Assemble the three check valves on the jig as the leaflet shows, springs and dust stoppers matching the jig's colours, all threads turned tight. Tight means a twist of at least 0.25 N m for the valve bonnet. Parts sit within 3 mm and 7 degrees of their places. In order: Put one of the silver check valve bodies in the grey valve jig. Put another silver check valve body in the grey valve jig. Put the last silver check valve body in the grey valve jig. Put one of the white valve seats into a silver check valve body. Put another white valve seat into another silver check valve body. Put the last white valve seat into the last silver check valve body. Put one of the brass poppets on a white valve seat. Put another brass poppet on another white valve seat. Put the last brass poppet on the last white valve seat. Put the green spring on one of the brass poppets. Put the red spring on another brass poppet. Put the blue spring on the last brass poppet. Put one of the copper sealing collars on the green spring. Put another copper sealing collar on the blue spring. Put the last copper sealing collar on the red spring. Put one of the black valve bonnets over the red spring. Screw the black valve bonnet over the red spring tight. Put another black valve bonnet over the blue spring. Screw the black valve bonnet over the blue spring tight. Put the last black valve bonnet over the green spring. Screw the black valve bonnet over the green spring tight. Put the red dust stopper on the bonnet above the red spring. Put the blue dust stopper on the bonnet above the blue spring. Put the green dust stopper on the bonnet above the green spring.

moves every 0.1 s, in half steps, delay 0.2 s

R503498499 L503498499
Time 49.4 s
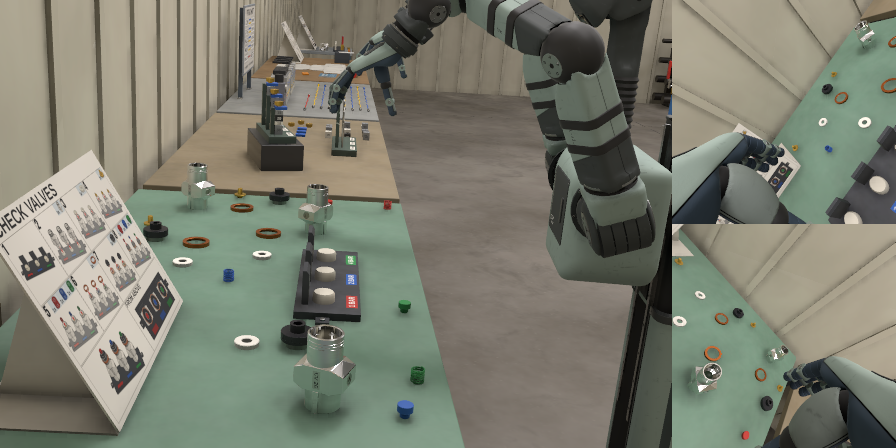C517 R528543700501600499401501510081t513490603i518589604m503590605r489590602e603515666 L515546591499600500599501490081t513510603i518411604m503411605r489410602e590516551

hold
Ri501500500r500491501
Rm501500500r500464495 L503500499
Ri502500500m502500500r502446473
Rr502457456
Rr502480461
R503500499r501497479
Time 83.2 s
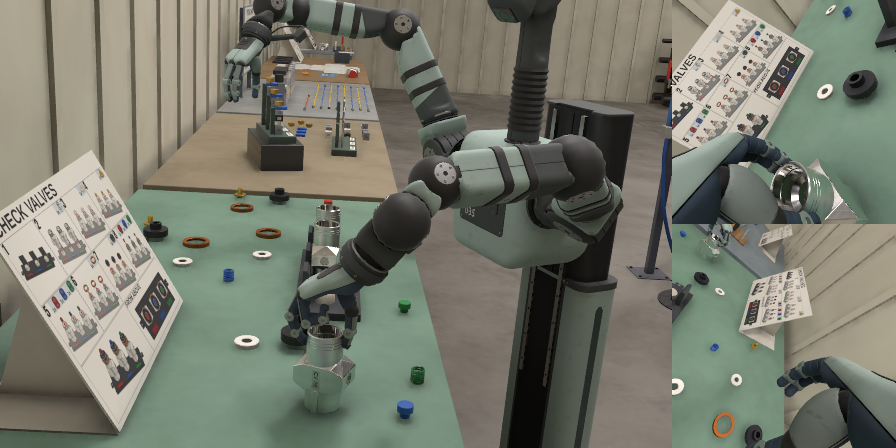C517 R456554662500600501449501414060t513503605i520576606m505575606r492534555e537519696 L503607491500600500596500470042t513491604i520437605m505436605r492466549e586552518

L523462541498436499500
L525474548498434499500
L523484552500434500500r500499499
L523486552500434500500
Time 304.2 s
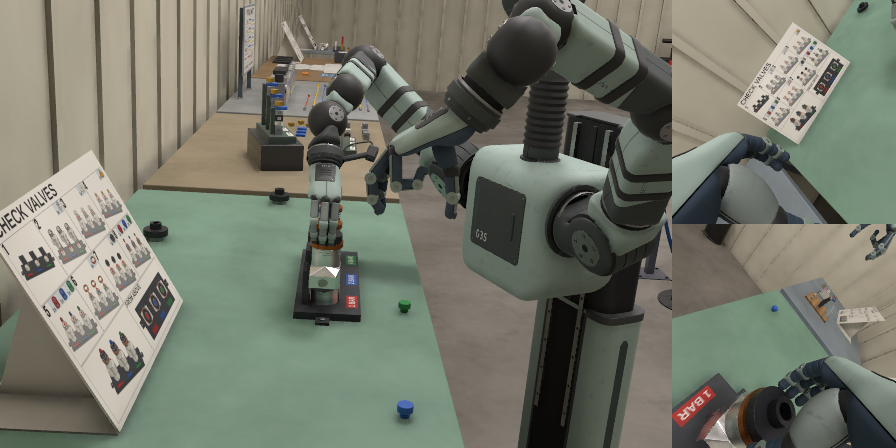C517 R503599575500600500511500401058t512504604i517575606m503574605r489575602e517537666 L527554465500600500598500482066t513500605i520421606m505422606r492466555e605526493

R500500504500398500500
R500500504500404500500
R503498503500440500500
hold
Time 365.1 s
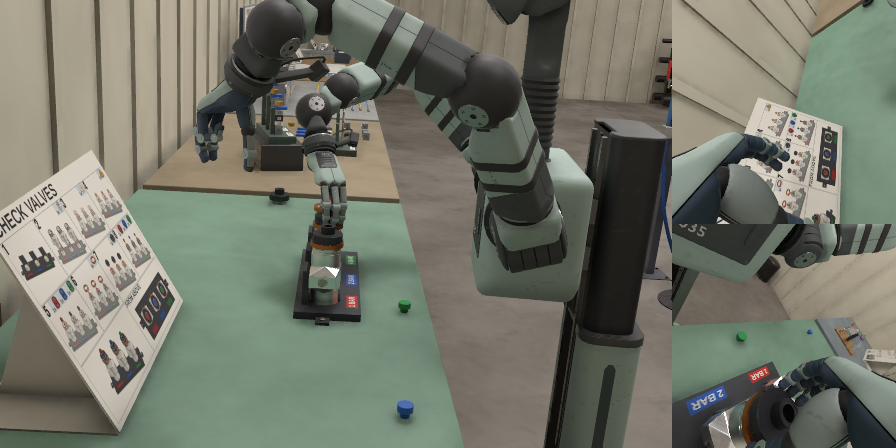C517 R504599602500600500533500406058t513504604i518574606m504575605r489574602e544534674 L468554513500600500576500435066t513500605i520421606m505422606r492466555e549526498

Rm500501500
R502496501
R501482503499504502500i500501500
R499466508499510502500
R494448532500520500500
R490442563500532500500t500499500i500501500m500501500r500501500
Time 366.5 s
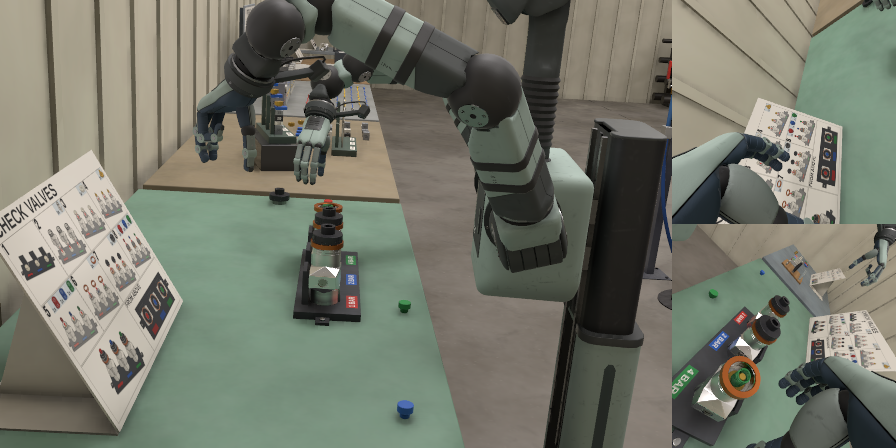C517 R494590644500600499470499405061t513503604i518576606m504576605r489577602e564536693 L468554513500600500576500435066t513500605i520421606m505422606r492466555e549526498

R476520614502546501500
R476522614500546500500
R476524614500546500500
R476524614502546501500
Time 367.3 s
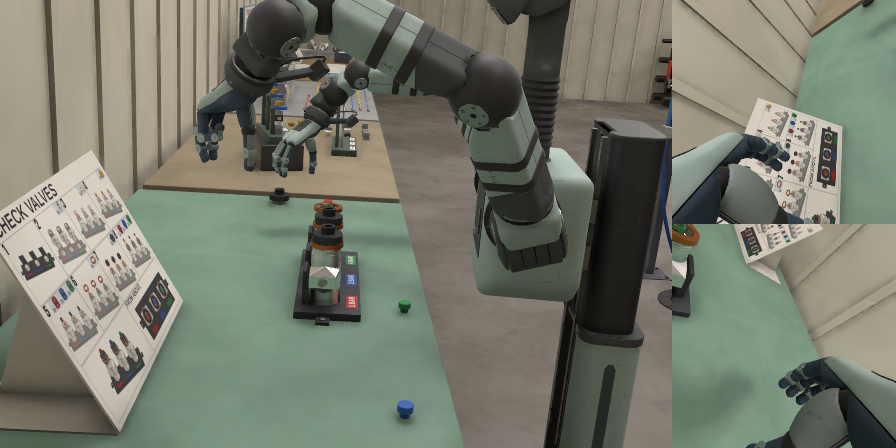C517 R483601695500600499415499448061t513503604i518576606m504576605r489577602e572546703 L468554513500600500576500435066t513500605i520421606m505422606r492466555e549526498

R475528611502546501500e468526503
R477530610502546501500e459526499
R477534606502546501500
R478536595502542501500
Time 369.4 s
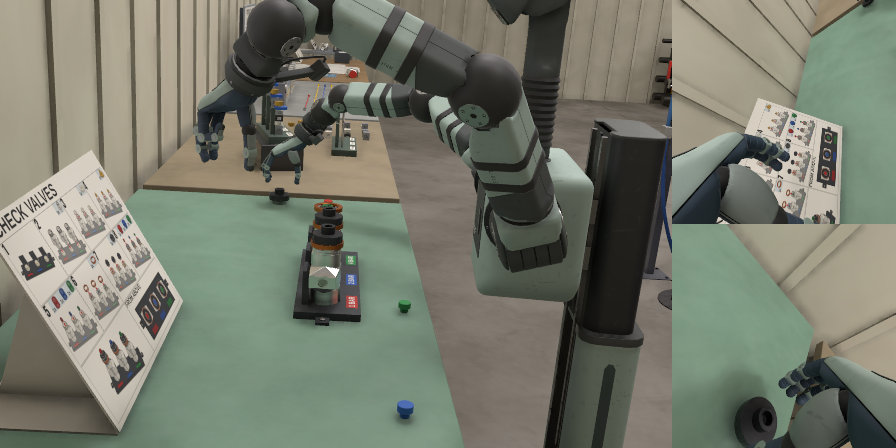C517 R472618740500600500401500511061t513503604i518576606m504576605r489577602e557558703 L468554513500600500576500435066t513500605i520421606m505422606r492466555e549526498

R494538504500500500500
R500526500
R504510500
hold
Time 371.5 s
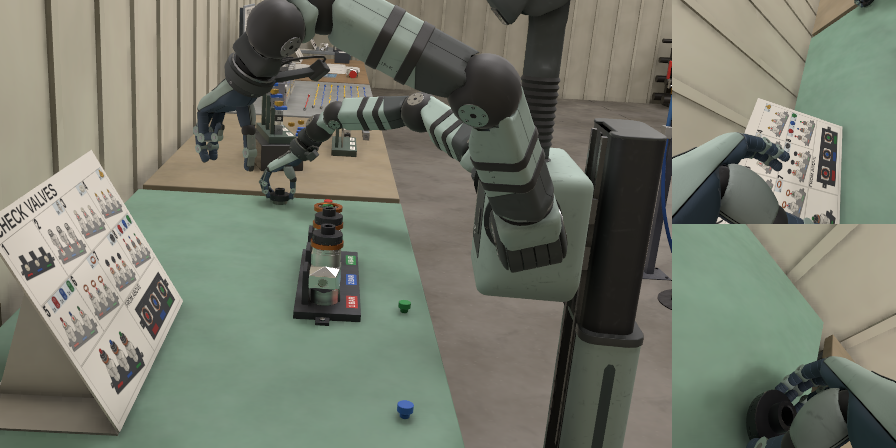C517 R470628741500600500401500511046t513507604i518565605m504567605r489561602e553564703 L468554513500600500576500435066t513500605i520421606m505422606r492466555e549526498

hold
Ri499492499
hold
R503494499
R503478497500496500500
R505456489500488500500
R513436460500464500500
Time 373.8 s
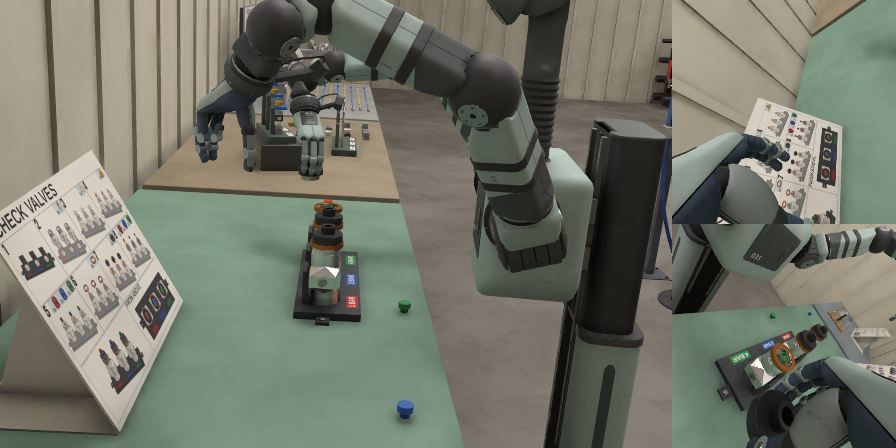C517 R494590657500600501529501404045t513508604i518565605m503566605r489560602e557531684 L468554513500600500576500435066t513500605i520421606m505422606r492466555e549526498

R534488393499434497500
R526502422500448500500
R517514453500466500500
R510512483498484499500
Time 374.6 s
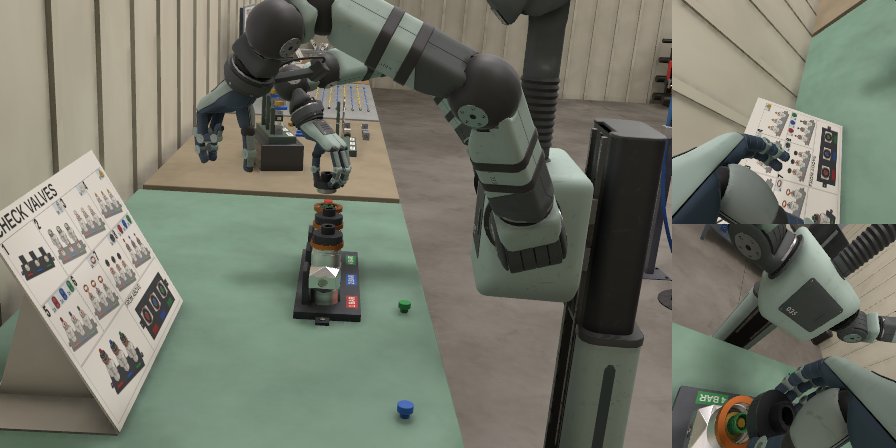C517 R502589629500600501580500440045t513508604i518565605m503566605r489560602e549526666 L468554513500600500576500435066t513500605i520421606m505422606r492466555e549526498

Rt499513499r500499500
R501498503
R502498505
hold
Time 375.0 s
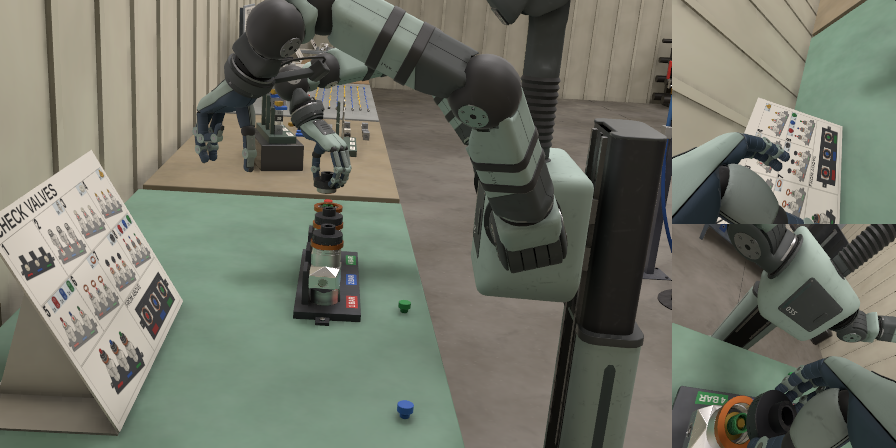C517 R502588629500600500580500439045t512508604i518565605m503566605r489560602e549526666 L468554513500600500576500435066t513500605i520421606m505422606r492466555e549526498

hold
hold
R507514503
R510530507
R508534506
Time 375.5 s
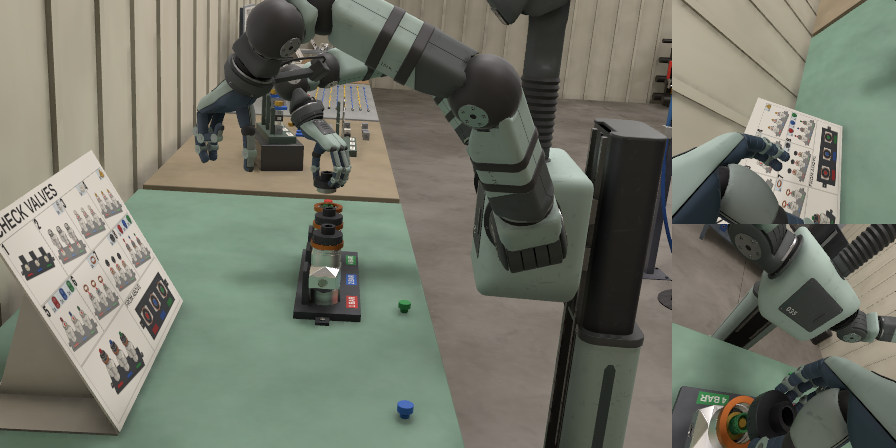C517 R502588630500600500580500439045t512508604i518565605m503566605r489561602e549526666 L468554513500600500576500435066t513500605i520421606m505422606r492466555e549526498

R507530505t501513499i500493499
R505526504
R504520502
R503510499
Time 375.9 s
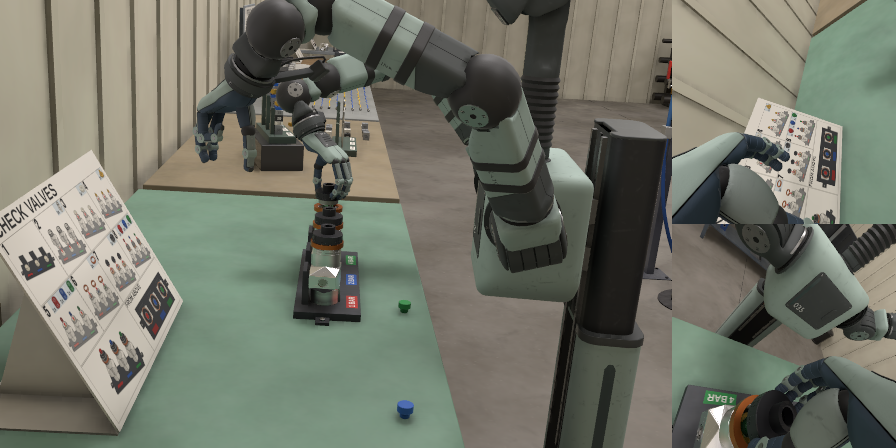C517 R504595630500600500580500439045t512508604i518565605m503566605r489561602e549526666 L468554513500600500576500435066t513500605i520421606m505422606r492466555e549526498

R502502501499500502500
hold
hold
R500500500500542500500
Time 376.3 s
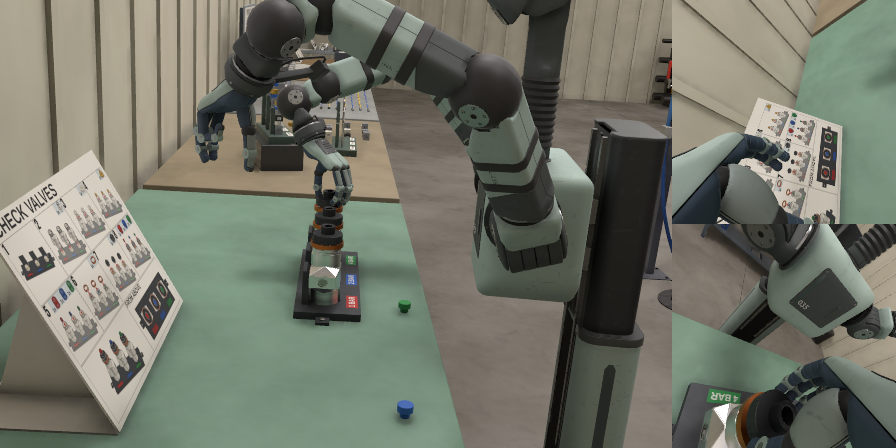C517 R504598630500600500580500440045t512507604i518565605m503566605r489560602e548527666 L468554513500600500576500435066t513500605i520421606m505422606r492466555e549526498

R501500498500584500500
R502502501499600502500
R502502501499602502500
R501502498500600500500
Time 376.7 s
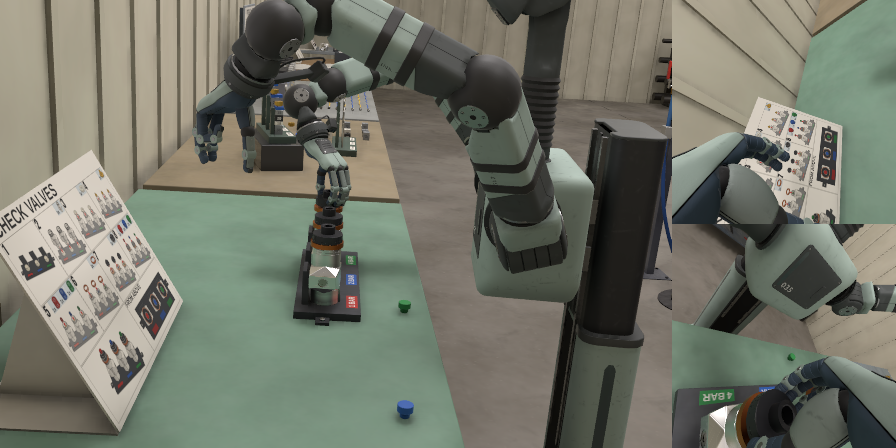C517 R504598630500600500558500418045t513508604i518565605m503566605r489560602e552528674 L468554513500600500576500435066t513500605i520421606m505422606r492466555e549526498

R501502498500600500500e554514550
R500502500500600500500
R500500500500600500500e540504524
R500502500500600500500e518512519
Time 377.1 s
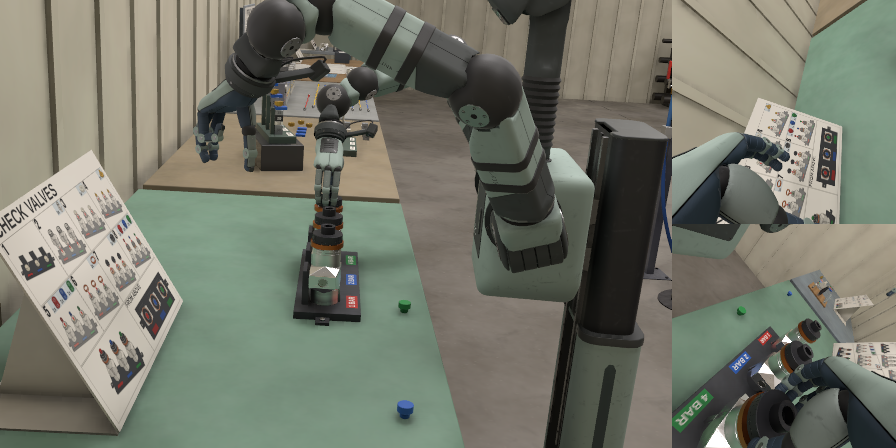C517 R504598629500600500485500401045t512508604i518565605m503567605r489561602e565531689 L468554513500600500576500435066t513500605i520421606m505422606r492466555e549526498

R500502500499600502500t502512499m500495499e494512508
R499500502502600501500e478488480
R499500502502600501500e468462444
R498500499502600501500
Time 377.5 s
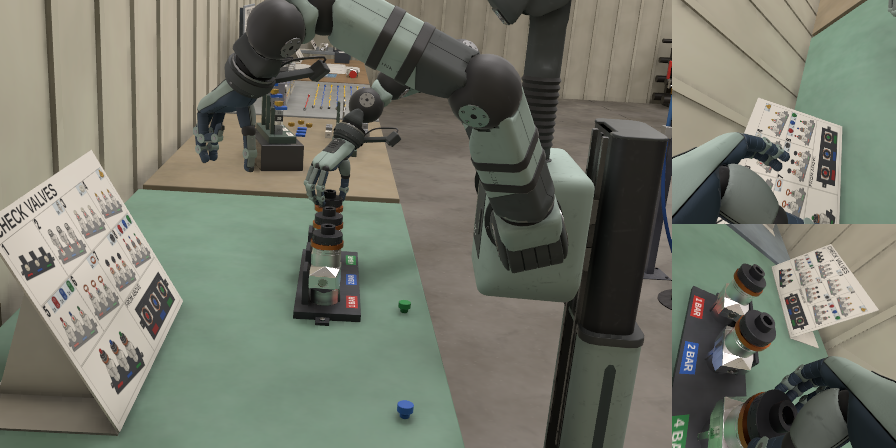C517 R503598628500600500421500438045t512508604i518565605m503567605r489561602e570533693 L468554513500600500576500435066t513500605i520421606m505422606r492466555e549526498

R499500497499600502500
R500500500499600502500e469448373
R499498502499600502500
R499498502499600502500e472478372
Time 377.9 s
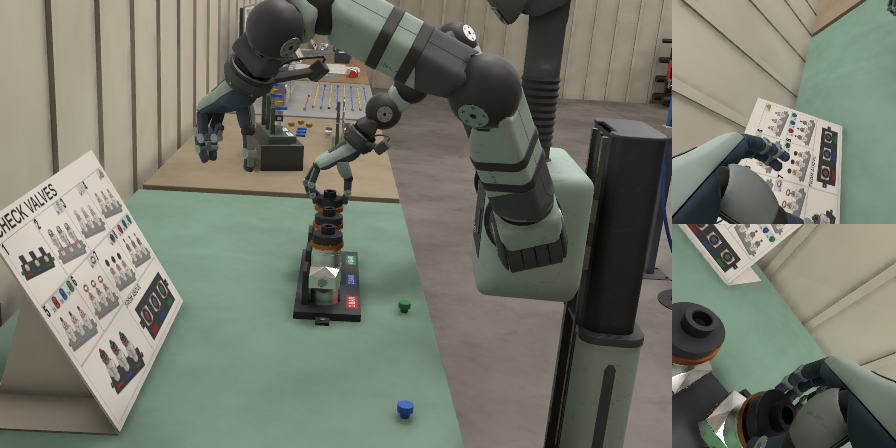C517 R502598629500600500400500509045t513508604i518565605m503566605r489561602e564521675 L468554513500600500576500435066t513500605i520421606m505422606r492466555e549526498

R499500502499600502500e474490377
R499500502499600502500e482500378
R500500504499594502500t501510499i500495499m500497499r500499500e488508390
R499498502499558502500t501503500i500498500m500499500
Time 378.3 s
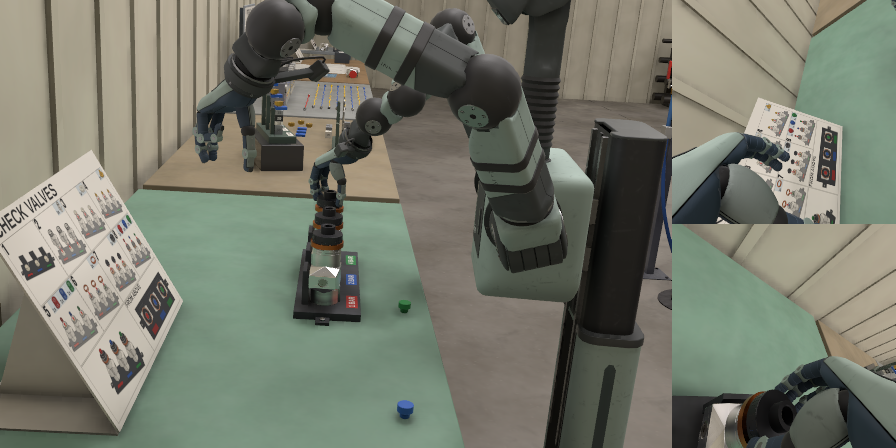C517 R502598629500600500434500575045t513508604i518565605m503566605r489561602e558516648 L468554513500600500576500435066t513500605i520421606m505422606r492466555e549526499

Rt501500500i500501500m500501500r500501500
R501500503498502499500t501499500
Ri500501500m500501500r500501500
R502500501t501499500i500501500m500501500r500501500
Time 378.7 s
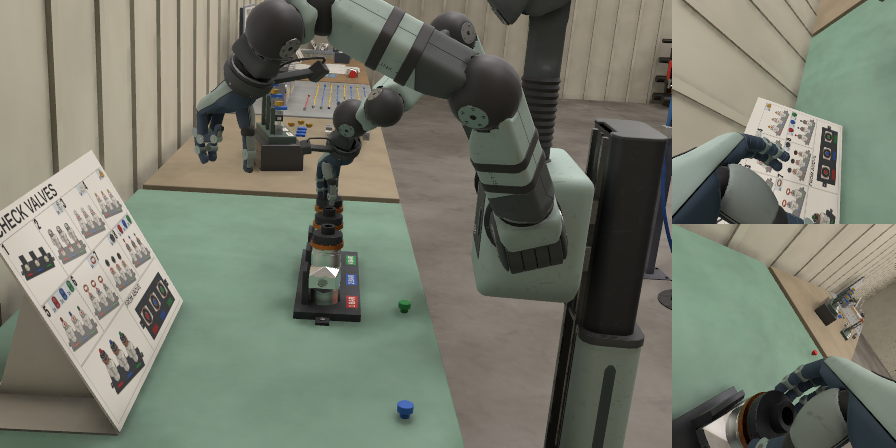C517 R501598629500600501474499596047t512507604i518565605m503567605r489561602e556517633 L468554513500600500576500435066t513500605i520421606m505422606r492466555e549526499

Rt500497500i500503500m500503500r500503500
Rt500495500i500507500m500507500r500509500
Rt500498500i500507500m500505500r501512500
Rt500501500r501512499
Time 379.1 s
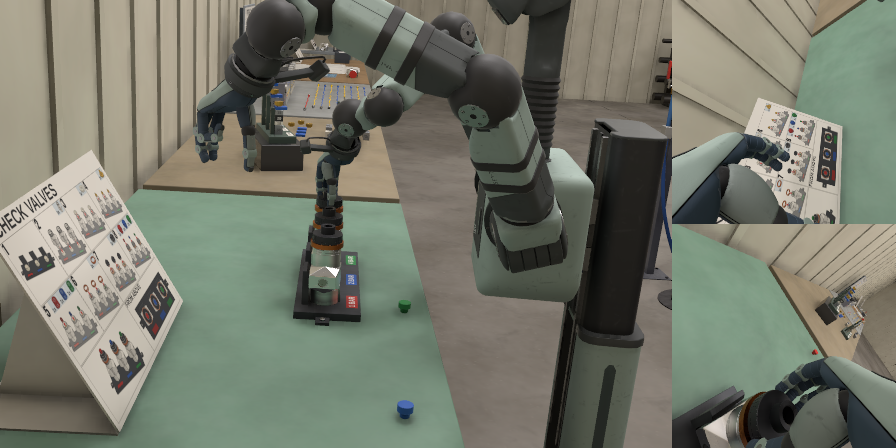C517 R501598629500600500474500596051t513505604i518567605m503569605r489563602e556517633 L468554513500600500576500435066t513500605i520421606m505422606r492466555e549526499

Rr500505500
hold
hold
Rr500499500
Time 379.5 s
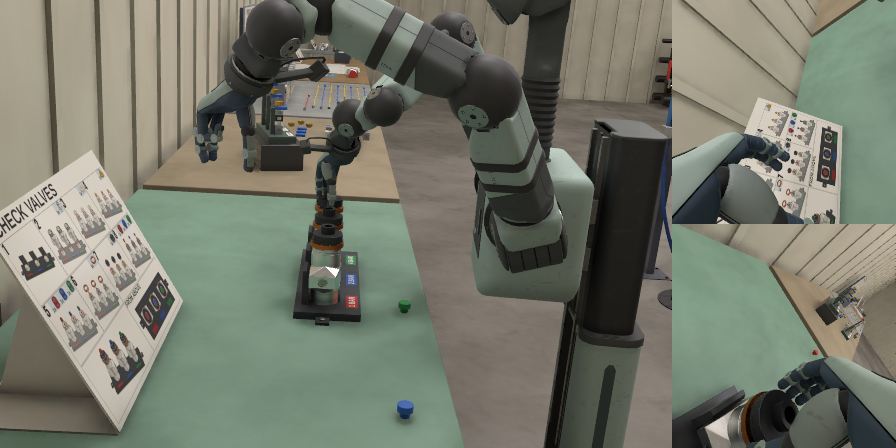C517 R501598629500600500473500596058t513504604i518574605m503574605r490576602e556517633 L468554513500600500576500435066t513500605i520421606m505422606r492466555e549526498

hold
R503498503
hold
R503500503
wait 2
R504498502500458500500
R504496502500414500500
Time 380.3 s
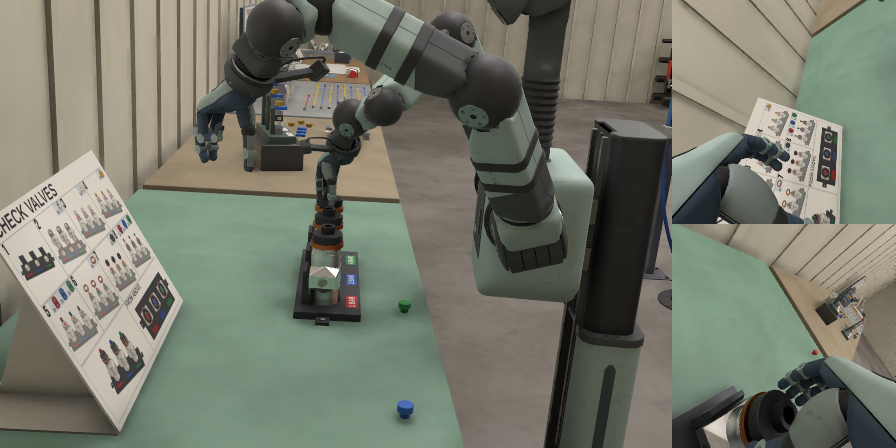C517 R501598629500600500473500596057t513504604i518574605m503574605r489575602e556517633 L468554513500600500576500435066t513500605i520421606m505422606r492466555e549526498

R508496501500398500500e528490611
R508498501500398500500e505512638
R504500502500398500500e497536650
R503500499501398498500e505552647
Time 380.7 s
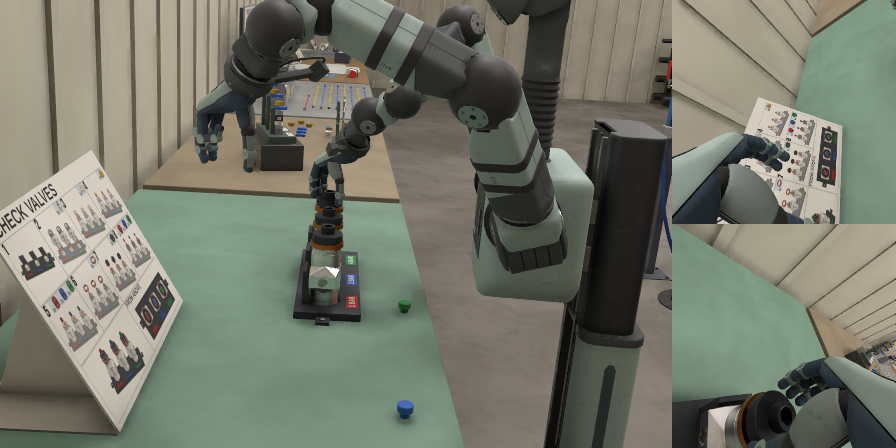C517 R502598629500600500429500571057t513504604i518574605m503574605r489575602e562514648 L468554513500600500576500435066t513500605i520421606m505422606r492466555e549526499

R504500500501398498500
R506500501500398500500
R508500501500398500500
R505500502501398498500
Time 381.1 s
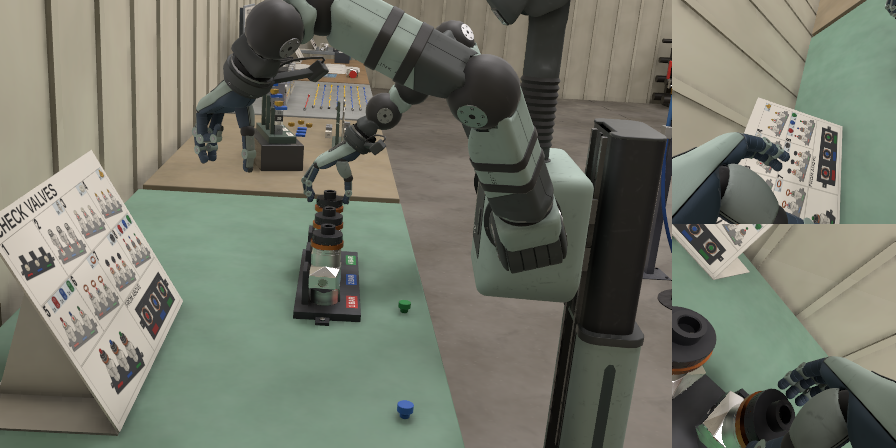C517 R502598629500600500400500501057t513504604i518574605m503574605r489575602e564524679 L468554513500600500576500435066t513500605i520421606m505422606r492466555e549526499

R504500502501396498500
R504500502500396500500
R504498502500396500500
R504498502500396500500
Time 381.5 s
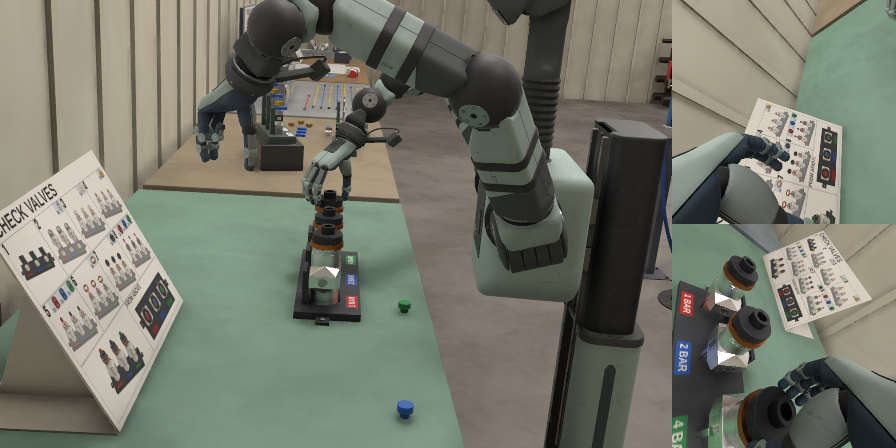C517 R503598629500600500428501430057t513504604i518574605m503574605r489575602e567539697 L468554513500600500576500435066t513500605i520421606m505422606r492466555e549526499

R504500502500398500500
R503500503500398500500
R501500503501398498500
R501498503501398498500
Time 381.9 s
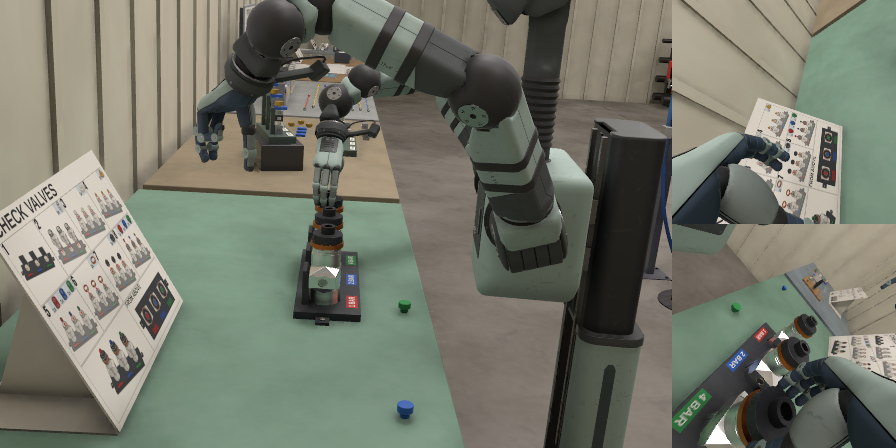C517 R503598630500600500499500400057t513504604i518574605m503574605r489575602e559539693 L468554513500600500576500435066t513500605i520421606m505422606r492466555e549526499

R501498503500396500500
R501498503500404500500
R504498502500442500500
R504498502500480500500
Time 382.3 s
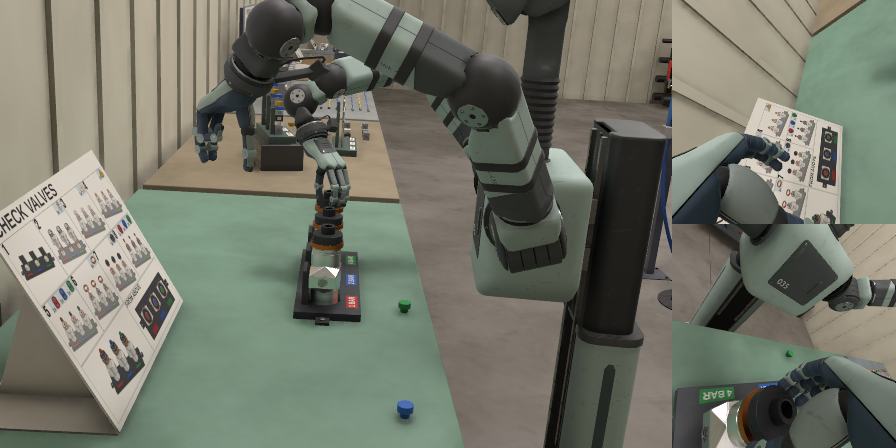C517 R503598630500600500570500428057t513504604i518574605m503574605r489575602e548530672 L468554513500600500576500435066t513500605i520421606m505422606r492466555e549526499

hold
hold
Rt500503500i500498500m500498500r500498500
Rt500506500i500495500m500495500r500495500
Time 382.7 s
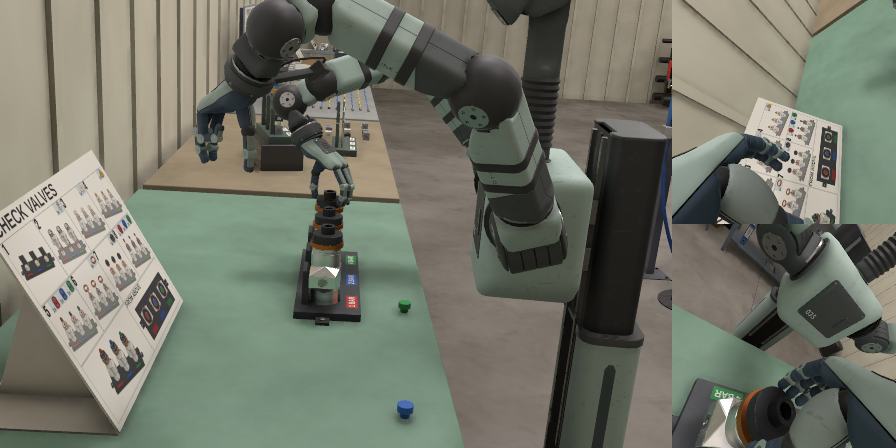C517 R503598630500600500586500449057t513504604i518574605m503574605r489575602e546527662 L468554513500600500576500435066t513500605i520421606m505422606r492466555e549526498

Rt500506500r500495500
Rt500505500i500495500m500495500r500495500
Rt500505500i500495500m501500500r500495500
Rt500503500i499499500m500499500r500495500
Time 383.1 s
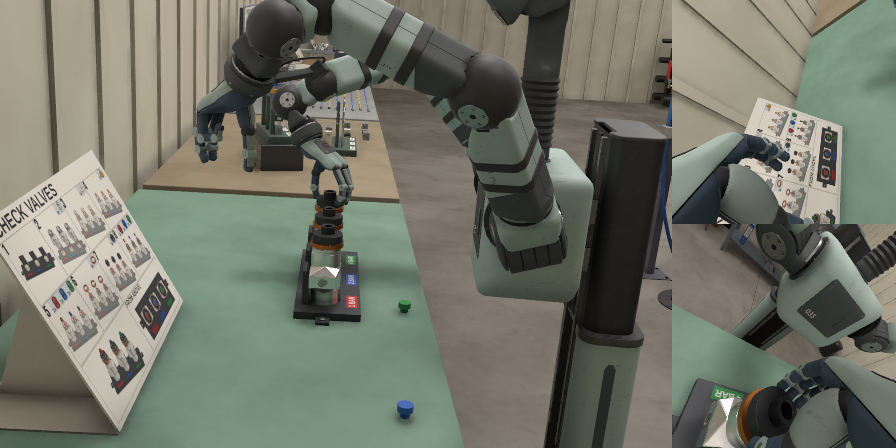C517 R503598630500600500586500449049t513509604i518571605m503571605r489571602e546527662 L468554513500600500576500435066t513500605i520421606m505422606r492466555e549526499

Rt500507500i499497500m500498500r500497500
Rt501511499i499494499m500496499
R504500502500506500500
R504502502500544500500t501511499i500493500m500495500r500499500
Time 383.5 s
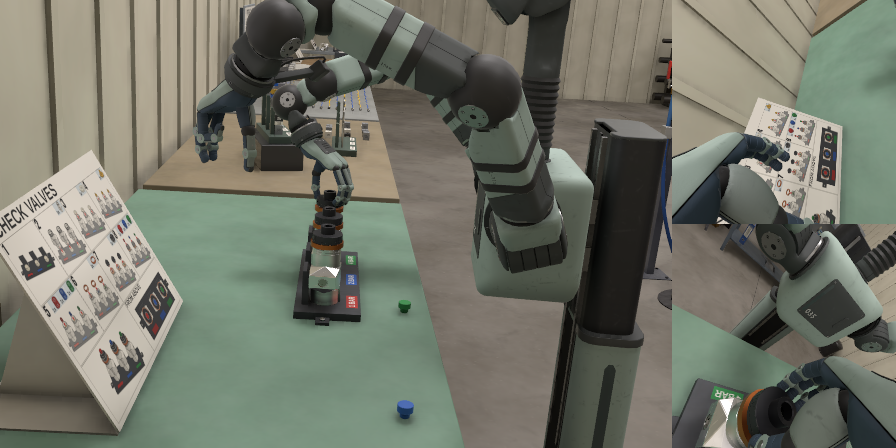C517 R503598630500600500586500449047t513510604i518570605m503570605r489565602e546527662 L468554513500600500576500435066t513500605i520421606m505422606r492466555e549526499

R504502502499582502500t501511499i500493500m500495500
R505504502499598502500
R504504500500604500500r500499500e543556611
R503504499500604500500
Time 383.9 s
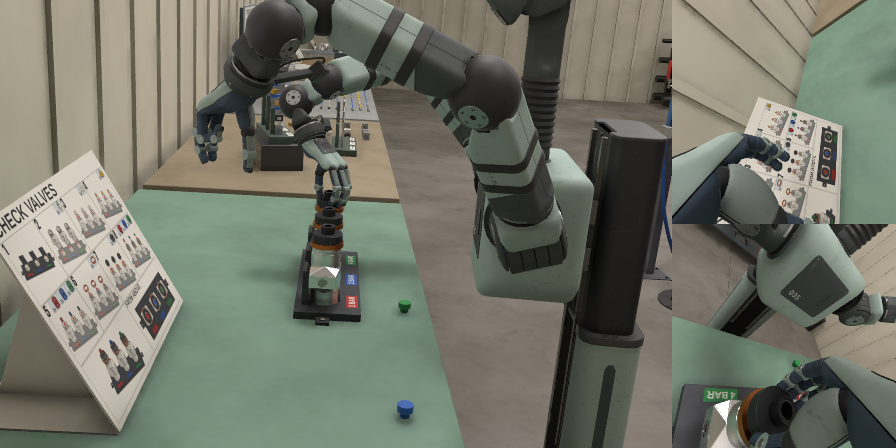C517 R503598630500600500565500424046t513511604i518569605m503570605r489565602e549530674 L468554513500600500576500435066t513500605i520421606m505422606r492466555e549526498

R501504498500604500500
R501504498500604500500
R499504497499604502500
R499504497499604502500
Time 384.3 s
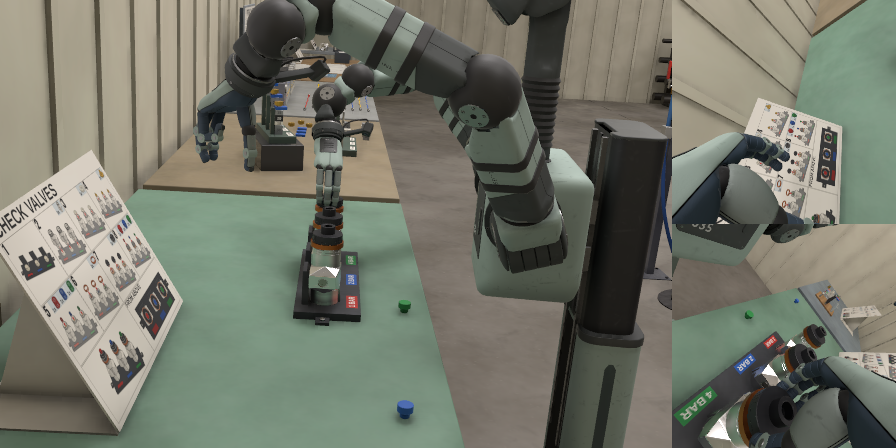C517 R504598630500600501493501400046t513511604i518569605m503570605r489564602e560540694 L468554513500600500576500435066t513500605i520421606m505422606r492466555e549526499

R498504499500602500500e512476488
R498504499502602501500
R496504500502604501500
R497502501502604501500
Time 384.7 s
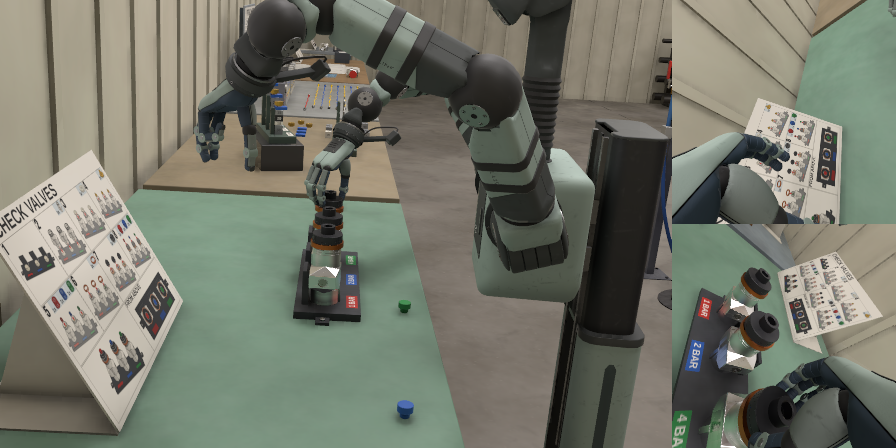C517 R503598629500600500425500434046t513511605i518569605m503570605r489564602e567539697 L468554513500600500576500435066t513500605i520421606m505422606r492466555e549526499

R497502501501604503500
R497502501501604503500e468440370
R497502503500604500500
R498502504500604500500
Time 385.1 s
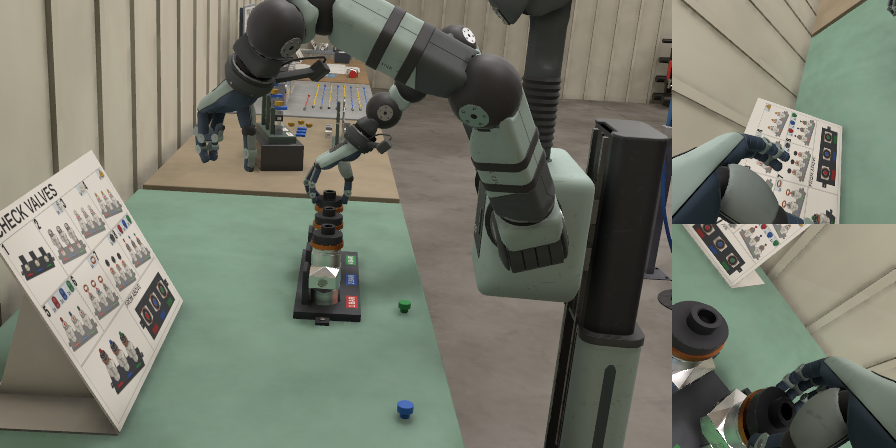C517 R503598629500600500400500506046t513510604i518568606m503569605r489564602e564523677 L468554513500600500576500435066t513500605i520421606m505422606r492466555e549526499

R500502504502604501500e477482363
R500502504502604501500e486492363
R500502504502596501500t501510499i500496499m500498499e491504376
R501502503502560501500t500503500i500499500m500499500
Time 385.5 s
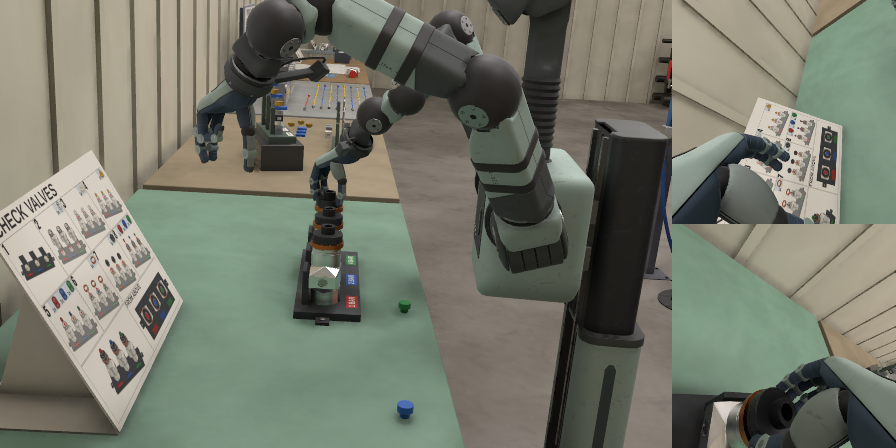C517 R502598629501600499434501575046t512510604i518568606m503569605r489564602e558517650 L468554513500600500576500435066t513500605i520421606m505422606r492466555e549526499

R501500503502522501500t501500500i500501500m500500501
Rt501499500m500501500r500501500
Rt501499500i500501500r500502500
Rt501499500
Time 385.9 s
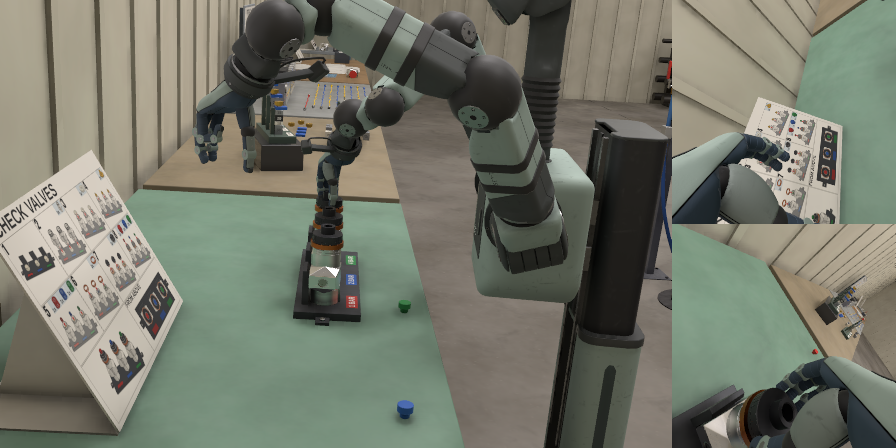C517 R502598629500600500474500597047t511509604i518569605m503570606r489564602e556517633 L468554513500600500576500435066t513500605i520421606m505422606r492466555e549526499

R502500501t501498500i500503500m500503500r500504500
Rt501496500i500505500m500504500r500507500
Rt501497500r500508500
Rr500506500
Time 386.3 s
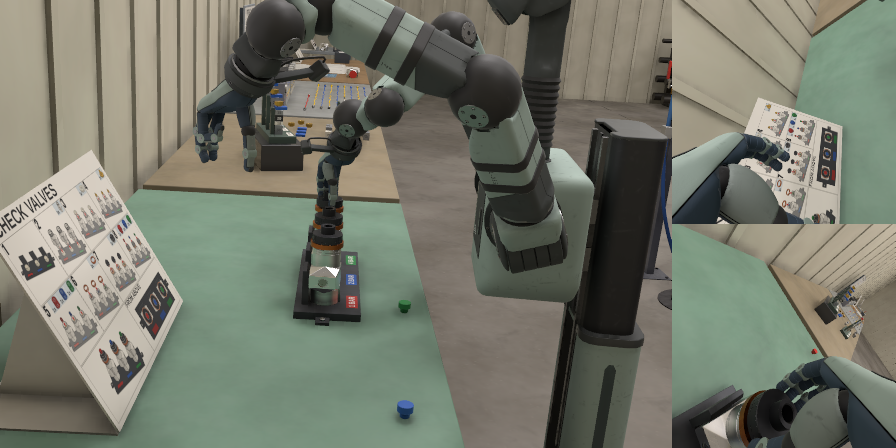C517 R502599629500600500474500597051t512507604i518570605m503571605r489566602e556517633 L468554513500600500576500435066t513500605i520421606m505422606r492466555e549526499

hold
hold
R504498502500456500500
R504498502500414500500e534478576
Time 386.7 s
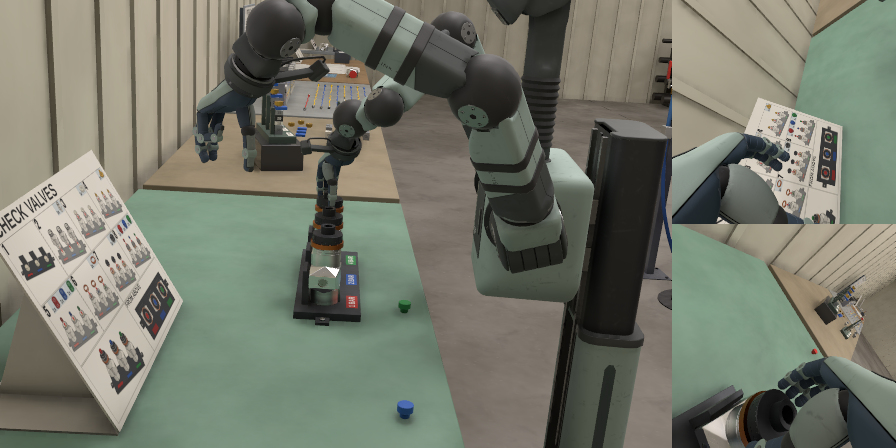C517 R502599630500600500474500597057t513504604i518574605m503574605r489574602e556517633 L468554513500600500576500435066t513500605i520421606m505422606r492466555e549526499

R506496501498400499500e527490608
R504498500498398499500e508512635
R504500500500396500500e498534648
R503500499501398498500
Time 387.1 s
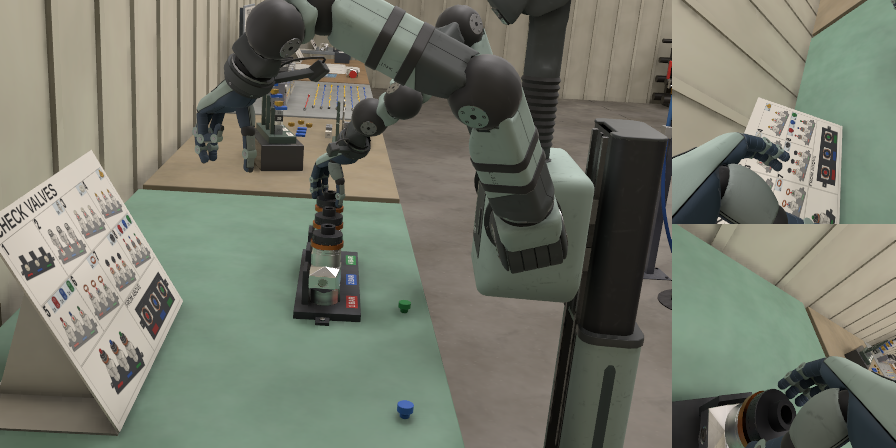C517 R502598629500600500430500571057t513504604i518574605m503574605r489574602e562514648 L468554513500600500576500435066t513500605i520421606m505422606r492466555e549526498

R504500500501398498500e519560635
R506500501500398500500
R507500503500398500500
R505500502500396500500
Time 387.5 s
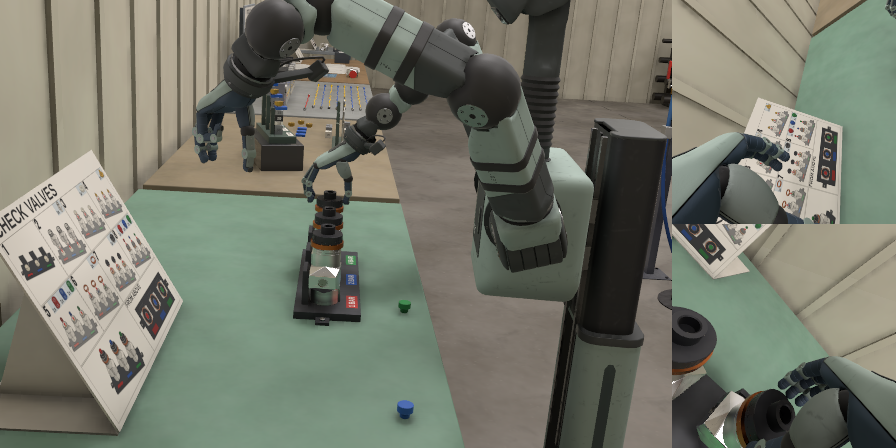C517 R502598629501600500400501501057t513504604i518574605m503574605r489574602e564524679 L468554513500600500576500435066t513500605i520421606m505422606r492466555e549526498

R504500502500396500500
R504500502500396500500
R504500502501398498500e468522503
R504500502500398500500
